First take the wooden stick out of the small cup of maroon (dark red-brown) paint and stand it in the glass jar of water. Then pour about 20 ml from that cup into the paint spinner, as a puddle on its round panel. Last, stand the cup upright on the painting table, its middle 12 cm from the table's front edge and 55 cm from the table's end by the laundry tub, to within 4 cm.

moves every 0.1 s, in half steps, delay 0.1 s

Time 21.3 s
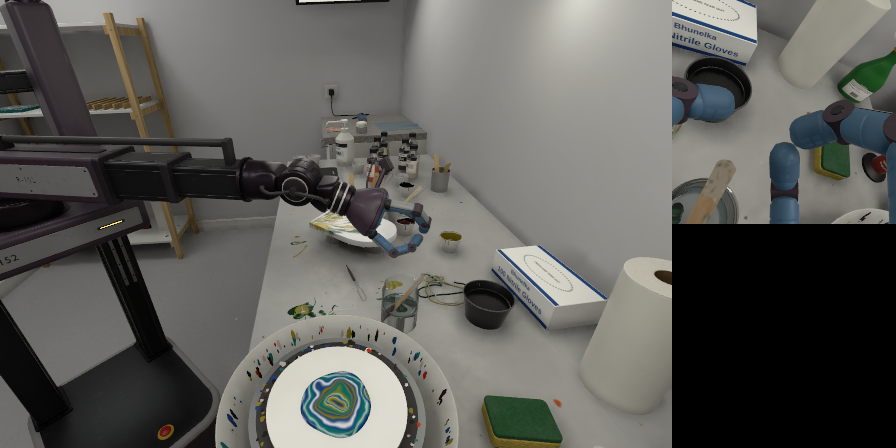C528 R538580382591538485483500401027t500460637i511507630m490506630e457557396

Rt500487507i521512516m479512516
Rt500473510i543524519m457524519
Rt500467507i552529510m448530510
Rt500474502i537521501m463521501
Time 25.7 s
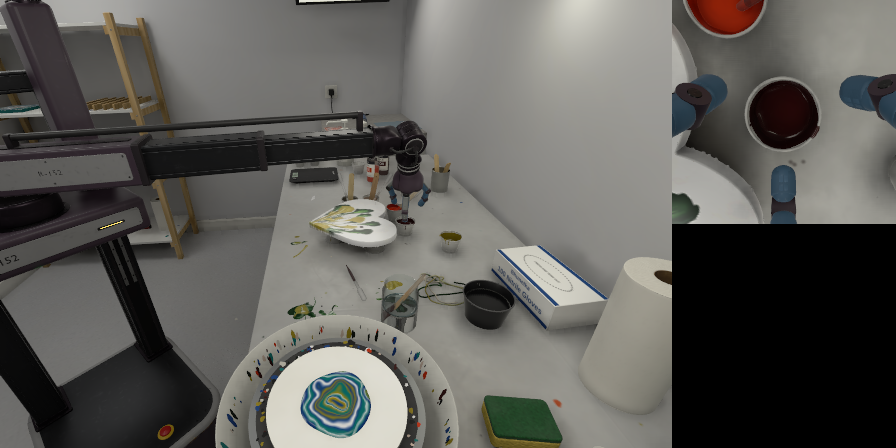C528 R550617483509593535572518433076t500454647i539523646m460523646e519559457

R500564500e500556503
R500564500e500556503
R498558499e498556499
R498544499e498548496
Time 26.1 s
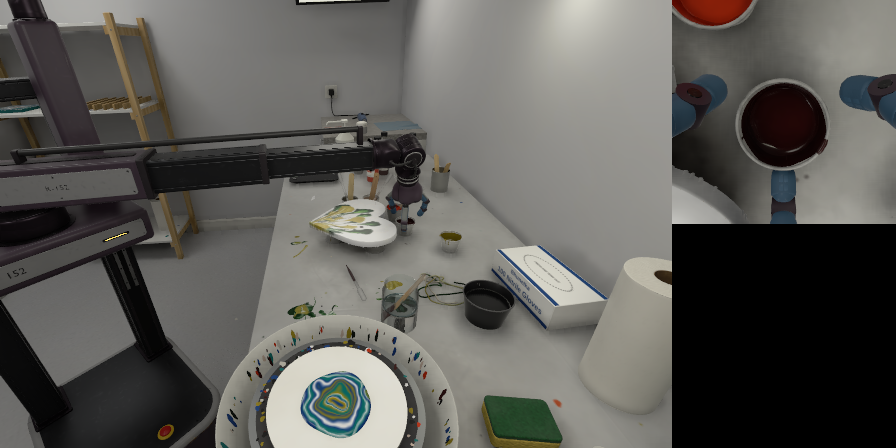C528 R550626483509594534572517432076t500454647i539523646m460523646e519569457

Re498528496
R500508500
hold
hold
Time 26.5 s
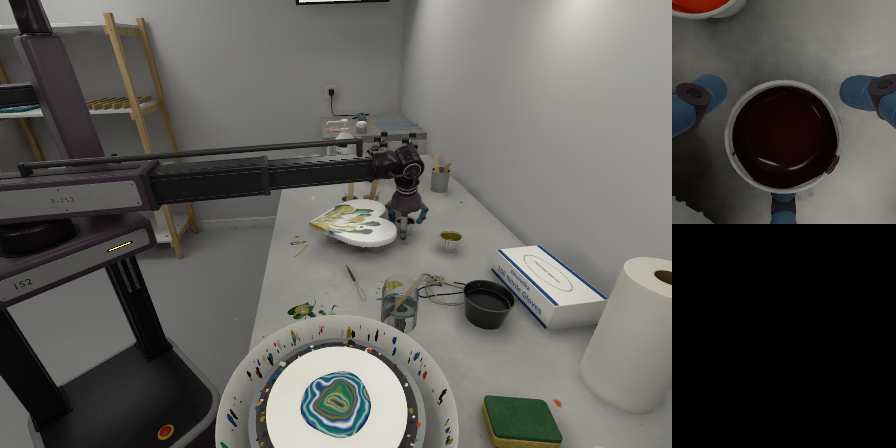C528 R549630483509593535572518433076t500454647i539523646m460523646e519573457

hold
Rt500504499i497498500m503498500
Rt500505499i496497500m504498500
Rt500505500m504498500
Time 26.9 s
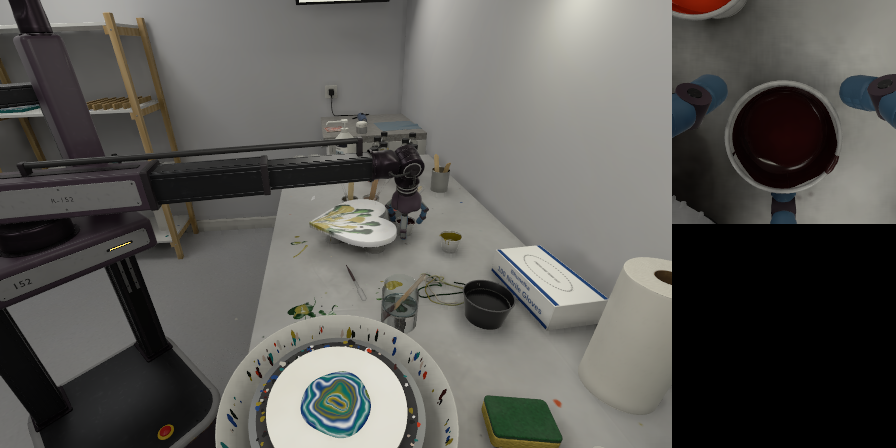C528 R549630483509593534572518433071t500457646i537522646m462521646e519573457

Rt500504500i496498500m504498500
Rt500504500i496498500m504498500
Rt500504500i496498500m504498500
Rt500504500i496498500m504498500
